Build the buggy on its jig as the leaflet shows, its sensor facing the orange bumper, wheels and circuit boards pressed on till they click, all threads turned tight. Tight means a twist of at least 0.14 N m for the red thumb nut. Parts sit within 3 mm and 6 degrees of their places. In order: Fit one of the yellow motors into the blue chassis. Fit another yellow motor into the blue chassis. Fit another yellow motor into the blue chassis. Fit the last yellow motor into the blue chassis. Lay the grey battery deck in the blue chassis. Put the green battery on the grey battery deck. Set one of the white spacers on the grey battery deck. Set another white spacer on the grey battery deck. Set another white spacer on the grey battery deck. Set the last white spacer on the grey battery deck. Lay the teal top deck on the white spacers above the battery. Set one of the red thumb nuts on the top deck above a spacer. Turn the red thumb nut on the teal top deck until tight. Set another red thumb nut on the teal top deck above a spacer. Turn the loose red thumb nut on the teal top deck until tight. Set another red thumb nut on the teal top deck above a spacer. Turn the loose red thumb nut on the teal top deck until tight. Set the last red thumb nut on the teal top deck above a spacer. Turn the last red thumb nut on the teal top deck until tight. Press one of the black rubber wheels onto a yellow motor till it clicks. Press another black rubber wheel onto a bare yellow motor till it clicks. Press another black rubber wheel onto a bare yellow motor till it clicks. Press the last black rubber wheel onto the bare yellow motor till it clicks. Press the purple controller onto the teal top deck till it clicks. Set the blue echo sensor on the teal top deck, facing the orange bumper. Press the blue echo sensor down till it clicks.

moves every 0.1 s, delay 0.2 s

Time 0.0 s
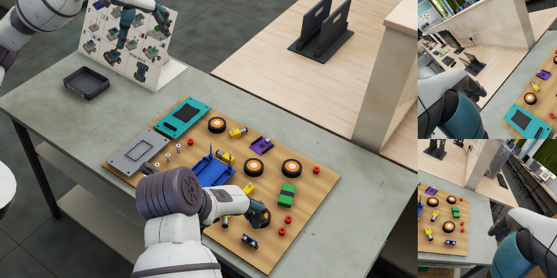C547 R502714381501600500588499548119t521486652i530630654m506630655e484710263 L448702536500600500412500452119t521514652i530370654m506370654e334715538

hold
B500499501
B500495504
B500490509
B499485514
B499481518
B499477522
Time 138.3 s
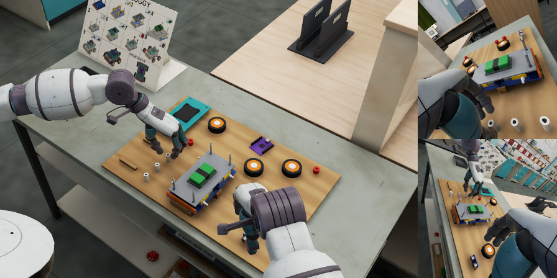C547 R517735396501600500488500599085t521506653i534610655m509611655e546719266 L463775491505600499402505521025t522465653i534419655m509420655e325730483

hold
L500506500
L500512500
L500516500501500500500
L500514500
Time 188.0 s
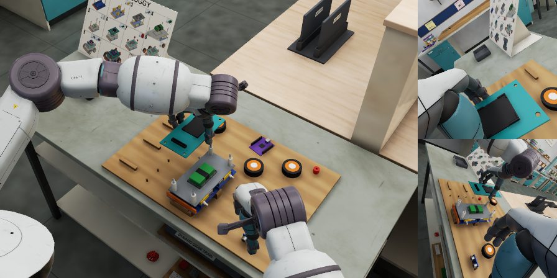C547 R517735396501600500488500599085t521506653i534610655m509611655e546719266 L484755490499600502579502439094t522499653i533384655m509384654e394687466

L512497454499501500500t499480501i500508501e516487485
L508506468e513498492
L505514481
L502517492
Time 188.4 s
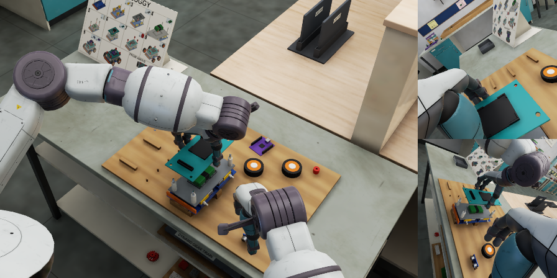C547 R517735396501600500488500599085t521506653i534610655m509611655e546719266 L490754467499600502579502438094t521499653i534384655m509384654e401680459

L501516497
L500509500
L500504500
L500500500
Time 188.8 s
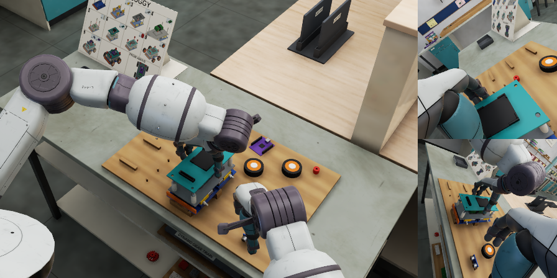C547 R517735396501600500488500599085t521506653i534610655m509611655e546719266 L491760465499600501579501438094t521499653i534384655m509384654e403683459

Lt501481501m499511500
hold
L501499499500499500500
L502498497
hold
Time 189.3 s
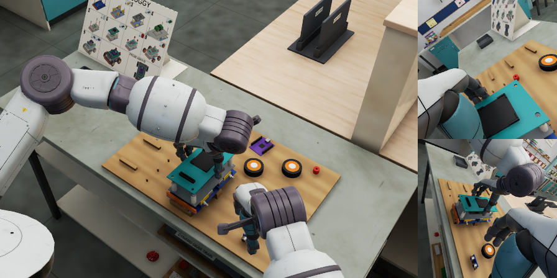C547 R517735396501600500488500599085t521506653i534610655m509611655e546719266 L491761465499600501579501438094t521499653i534384655m509384655e403683459

hold
hold
hold
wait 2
L499500501500500501500
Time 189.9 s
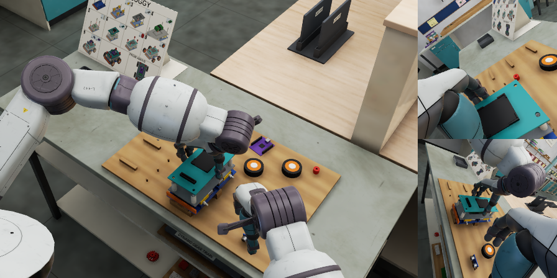C547 R517735396501600500488500599085t521506653i534610655m509611655e546719266 L491760465499600501579501439094t521499653i534384655m509384655e404683459

L499501501500501501500
L500502501
L500503500
L500504500
L500504500
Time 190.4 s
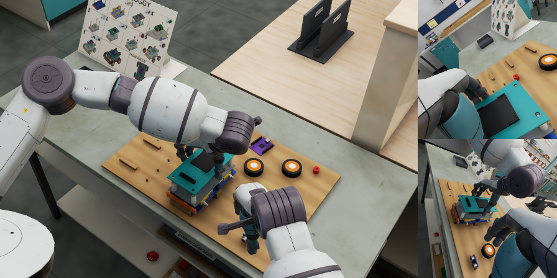C547 R517735396501600500488500599085t521506653i534610655m509611655e546719266 L491761465498600501579502438094t521499653i534384655m509384655e404684459

L500503500
L500502500
hold
hold
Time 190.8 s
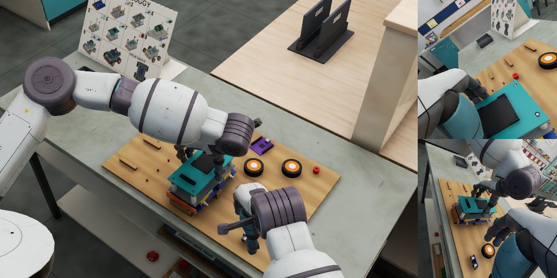C547 R517735396501600500488500599085t521506653i534610655m509611655e546719266 L491763465498600501579502438094t521499653i534384655m509384655e404685459

hold
L500503499
L500507499
L500507500
L500504500t502481500
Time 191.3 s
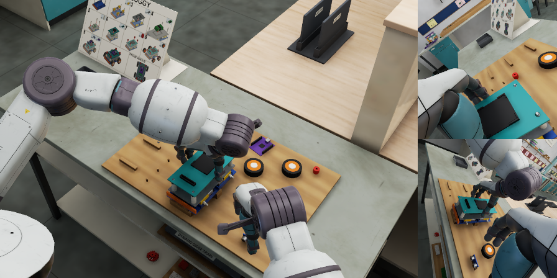C547 R517735396501600500488500599085t521506653i534610655m509611655e546719266 L491764465498600501579502438094t521499653i534384655m509384655e404685460

L500502500
hold
hold
hold
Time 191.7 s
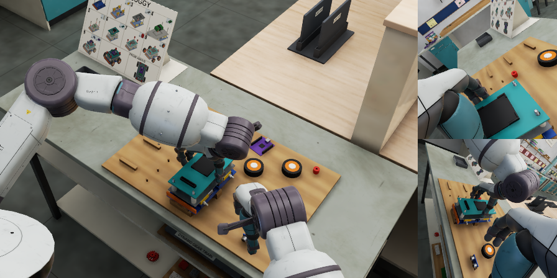C547 R517735396501600500488500599085t521506653i534610655m509611655e546719266 L491765465498600501579502438094t522499653i534384655m509384655e404686460

Lt500491501i500504501m500505500
Lt500500501i500501500m500501500
Lt500501500i500499500m500499500
hold
Lt500499500i500499500m500499500
Lt500501500i500499500m500499500
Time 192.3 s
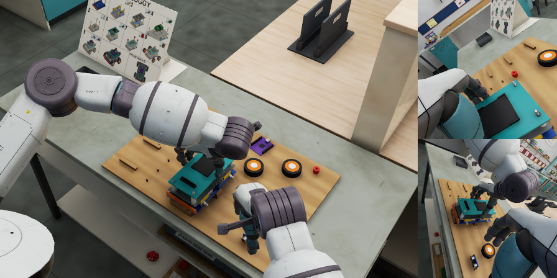C547 R517735396501600500488500599085t521506653i534610655m509611655e546719266 L491765465498600501579502438098t522501653i534383655m509383655e404686460

Lt500505500i500494500m500495500
Lt500509500i500493500m500492500
Lt500507500i500494500m500494500
Lt500502500
Li500501500
Lt499499500
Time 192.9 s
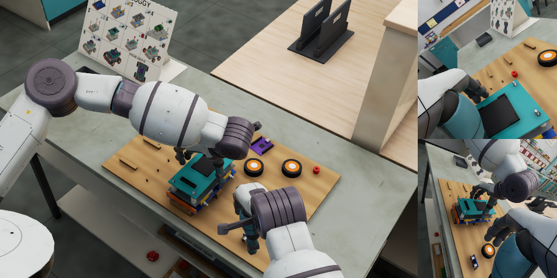C547 R517735396501600500488500599085t521506653i534610655m509611655e546719266 L491765465498600501579502438114t522510653i534375655m509376655e404686460

hold
hold
hold
Rt500498500i498503500m500493499
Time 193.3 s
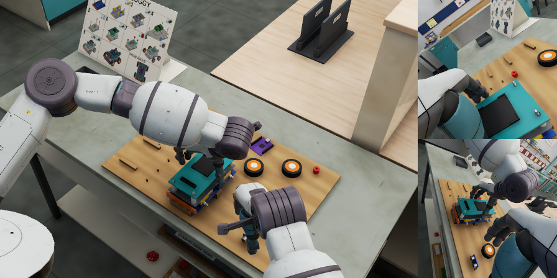C547 R517735396501600500488500599085t521506653i534610655m509611655e546719266 L491765465498600501579502438113t521509653i534376655m509375655e404686460

Rt500492501i495509501m498473489
Rt500485500i493511501m498450463
Rt500484498i492515498m500454446
Rt500489498i492510497m501474453
Ri495506498
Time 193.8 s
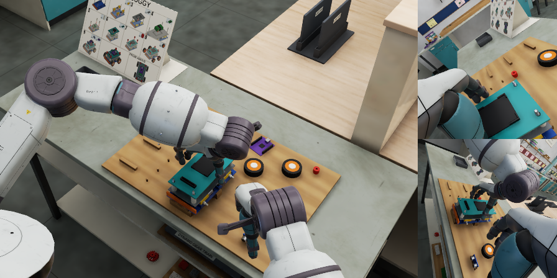C547 R517735396501600500488500599081t521494654i528622655m507569630e546719266 L491765465498600501579502438113t521509653i534376655m509375655e404686460

Rm501498491
Rm500499497
hold
L500498500
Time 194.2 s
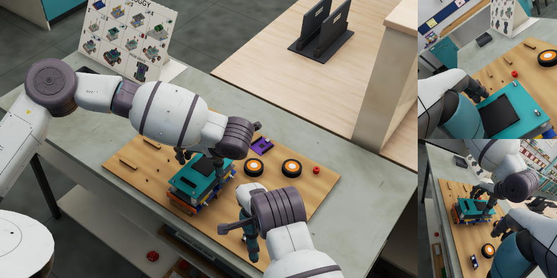C547 R517735396501600500488500599085t521486652i522630653m508554593e546719266 L491765465498600501579502438113t521509653i534376655m509375655e404686460

R502503503 L500492500
R505506506500499501500t500506502i500498501 L499486500e497489496
R510512511500498501500t500510501i500495501 L496481500500503500500
R515517516501497500500t500512501i499492502 L492480501500507500500
R518521520501497500500t500511500i500491501 L485485502500514500500
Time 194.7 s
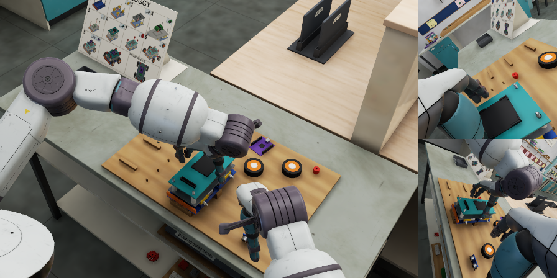C547 R518736397500600500487500599084t521487652i522629653m508554593e546719267 L491763465498600501579502438113t521509653i534376655m509375655e404684459

R520523522501497500500t500510500i500493499 L478490503500520500500
R520524523501496500500t500511500i500495498e504505514 L472490504500525500500
R520524523501496500500t500511500e504505516 L469489504500528500500
R520524523501497500500t500511500i500496499e504506516 L467488504499530500500e442488513
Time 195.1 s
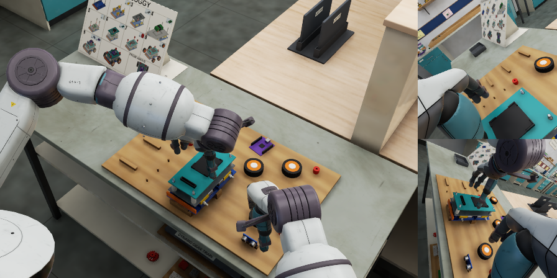C547 R525745405500600501483499599062t521502653i522615657m508554593e548722271 L485756466499600502566502425113t521509653i534376655m509375655e394679462

R520524523502497500500t500510500i500494500e504508516 L467490504499530500500e438496515
R520524523502496500500t500509500i500491500e504507517 L467489504499530500500e435517523
R521525523501496500500t500509500i500490500 L467490505499530500500e434535527
R521525524501497499500t500508500i500489500 L467490506499530500500e434541524
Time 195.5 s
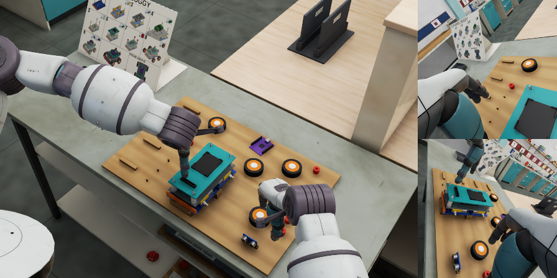C547 R534754415499600502478498597046t521515653i522609655m508554593e549725279 L472751467499600502528502404113t521509653i534376655m509375655e371675467

R521524523502497499500t500508500i500489500 L467491506499530500500e434541518
R520523522502497500500t500508500i501489500 L466490505499530500500e435544513
R520522521501497500500t500502500i501490500 L466489504499529500500e437544508
R517520519501497500500t500502500i500495500 L467490505499529500500e438540502
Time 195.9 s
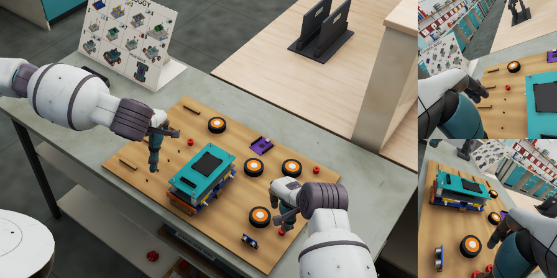C547 R544766426498600504472496596027t521526653i522594655m508554593e551729289 L456747469499600502478502402113t521509653i534376655m509375655e337694478

R513516515t500499500i500499500 L467490506499530500500e439529494
R508515508501499500500t500504499i500497499m500500499 L467490505498530500500
R504512504501499499500t500501500i500498500m500501500 L467489504498530500500
Rt500503500i500497500 L467490504498530500500
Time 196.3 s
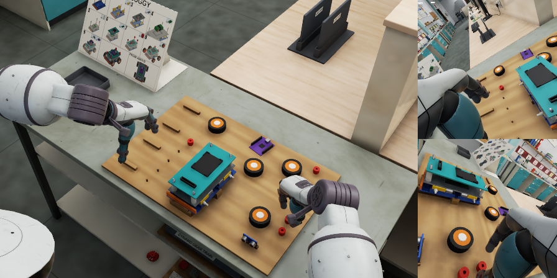C547 R550773433497600504468495595022t521529654i522587655m508554593e551732295 L444743471499600502443501418113t521509653i534376655m509375655e318705478

R501503501t501507499i501493499m500500497 L467490505498530500500
Rt500501500i500499500m500500501 L468490505498530500500
Rt500498500 L470490505498528500500e466510484
L475491504498524500500e477507488
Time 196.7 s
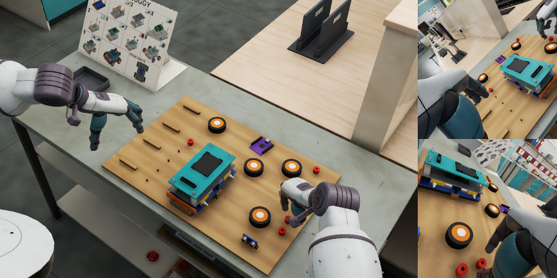C547 R551777434498600505467494594014t522534653i523582654m508554591e551733296 L428738473500600502411501455113t521509653i534376655m509375655e292715470

L481494503498518500500e485507492
Ri500501500 L489502502498511501500e492505496
R500500500 L495507501498505501500
hold
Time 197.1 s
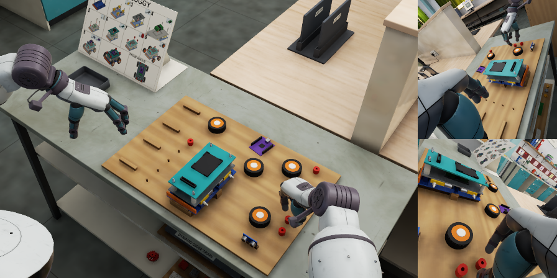C547 R551777434498600505467494594018t522531653i523585655m508554593e551733296 L419735474501600502401501485113t521509653i534376655m509375655e285718466

L499502500
hold
hold
R500505501
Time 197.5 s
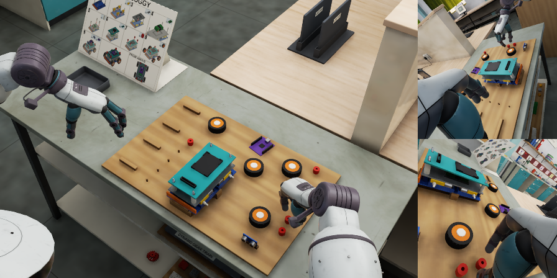C547 R551777434498600505467494594019t522531653i523585655m508554593e551733296 L418736474500600500401500487113t521509653i534376655m509375655e284718466

R500511502
R500514502
R500513501
R500508500
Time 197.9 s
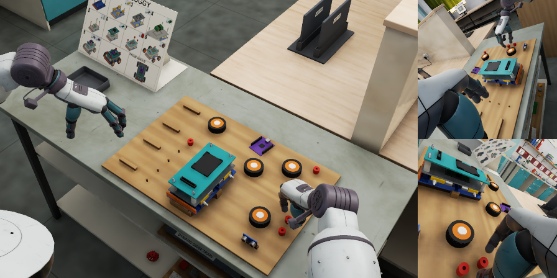C547 R550780435498600505467494594019t522531653i523585655m508554593e551734296 L418736474500600500401500487113t521509653i534376655m509375655e284718466

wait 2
Rt500501500i500499500
Rt500504500i500496500
hold
Rt500505500i500496500
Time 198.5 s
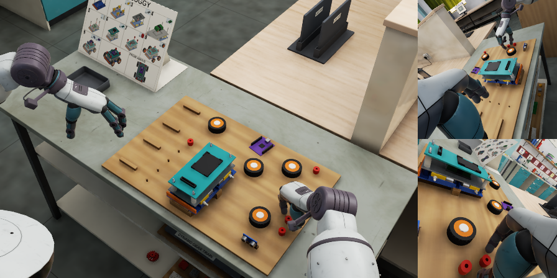C547 R551782435498600505467495594018t521531653i523585655m508554593e551735296 L418736474500600500401500487113t521509653i534376655m509375655e284718466

Rt500505500i500496500
Rt500505500i500496500
Rt500506499i501496500
Rt500507499i501496500
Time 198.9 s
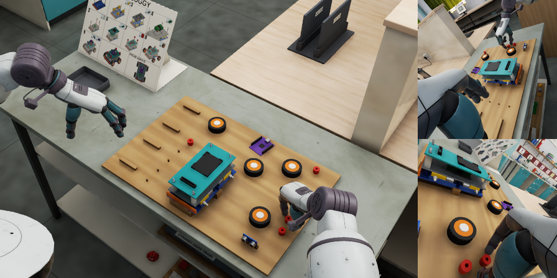C547 R551782434498600505468495594015t521532654i523581655m508554593e551735296 L418736474500600500401500487113t521509653i534376655m509375655e284718466

Rt500507499i500496500
Ri500496500
Rt500505500i500496500
Rt500501500i500499500
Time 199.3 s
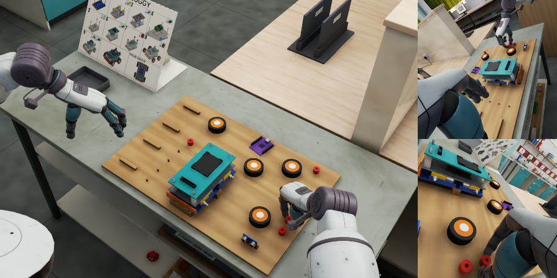C547 R551782435498600505467495594008t521537653i524576655m508554593e551735296 L418736474500600500401500487113t521509653i534376655m509375655e284718466

Rt500505499i500497499m500500498
Rt501508498i501493498m500499496
Rt501510497i501492497
Rm500500496
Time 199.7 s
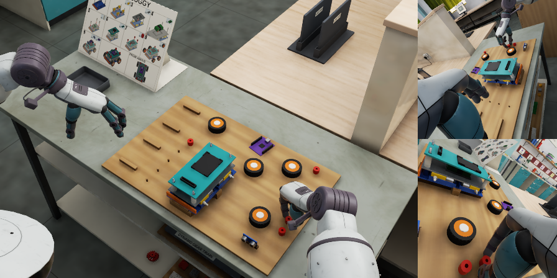C547 R551782435498600505467495594006t521538654i524574655m508555592e551735296 L418736474500600500401500487113t521509653i534376655m509375655e284718466

Rt501511497i502492497m500500496
R500502500i501492498m500500496
Rm500500496
hold
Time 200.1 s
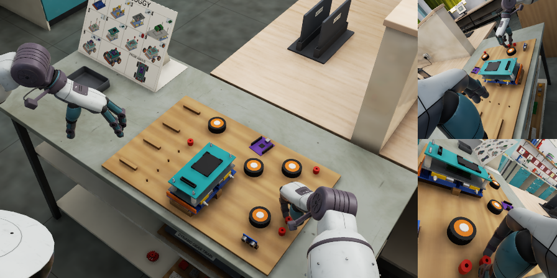C547 R551782435498600505467495594004t521539653i524573654m508554587e551735296 L418736474500600500401500487113t521509653i534376655m509375655e284718466

Rm500500496
hold
R500501501m500500496
R500497501
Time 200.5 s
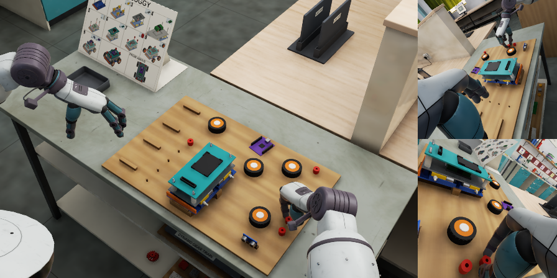C547 R551782435498600505467495594004t521539653i524573655m509554583e551735296 L418736474500600500401500487113t521509653i534376655m509375655e284718466

R500492501
R500483500m500502499
R499476501e500489501 L500500500
R495472505500499500500e500487506
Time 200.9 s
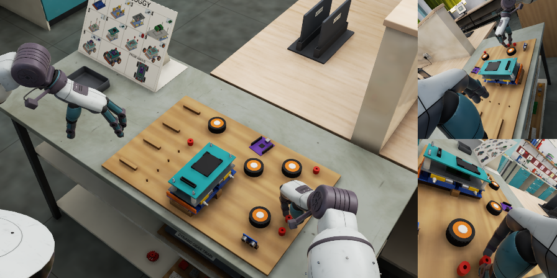C547 R551780435498600505467494594004t521539653i524573655m509554580e551735296 L418737474500600500401500487113t521509653i534376655m509375655e284718466

R489472512500498500500e500488513
R481475521499497500500e500490524
R473478530499496500500e499491532
R465481536500494500500e498492539
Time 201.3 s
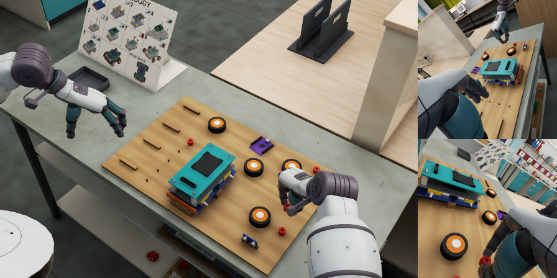C547 R548768438498600505466494594005t521539653i524573655m509556579e551731299 L418736474500600500401500487113t521509653i534376655m509375655e284718466

R462480540500493500500e495490544
R461481541500493500500e493488548
R460480542500494500500e491488547
R460483541500494500500e489490548
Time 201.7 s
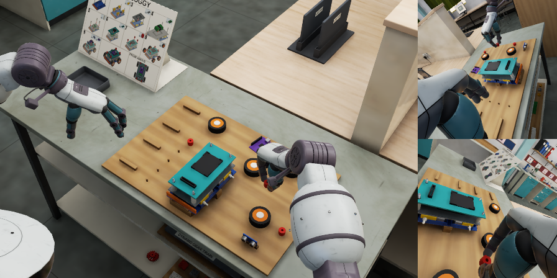C547 R533760453497600504458495590005t521539653i524573655m509556579e551727315 L418736474500600500401500487113t521509653i534376655m509375655e284718466

R462481541501494499500e487489547
R467483535501494499500e487491540
R473490527501496500500e489495533
R483500518501497500500e493499520
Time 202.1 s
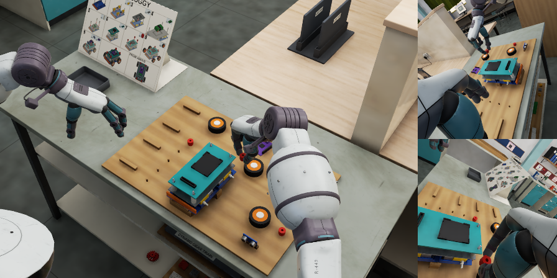C547 R515752472498600504449496586005t521539653i524573655m509556579e545721339 L418737474500600500401500487113t521509653i534376655m509375655e284718466

R490511510
R497516504
R499514501
R500508500
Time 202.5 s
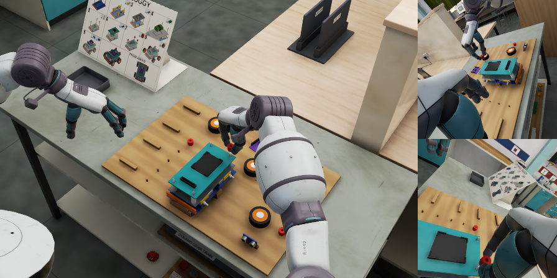C547 R510753477498600504446495584005t521539653i524573655m509556579e543721344 L418737474500600500401500487113t521509653i534376655m509375655e284718466

hold
hold
hold
hold
R501501499500500502500
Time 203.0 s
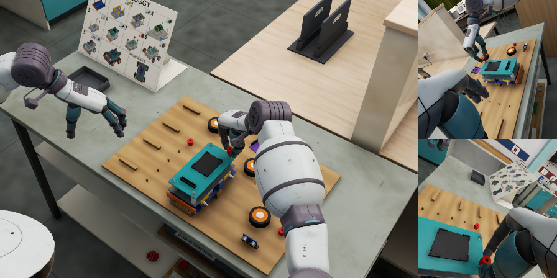C547 R510756477498600505446495584005t521539653i524573655m509556579e543723344 L418737474500600500401500487113t521509653i534376655m509375655e284718466

R502501499
R502502500
R501503501
R500504500
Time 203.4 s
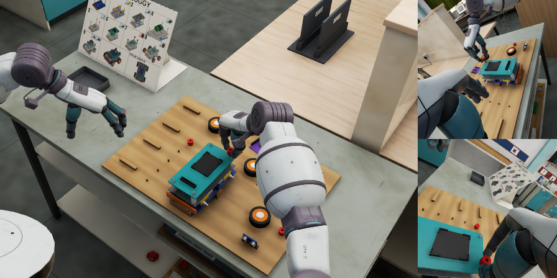C547 R510757477496600505447494584005t521539653i524573655m509556579e543724344 L418737474500600500401500487113t521509653i534376655m509375655e284718466

R500505500
R500505500
R500505500
R500504500
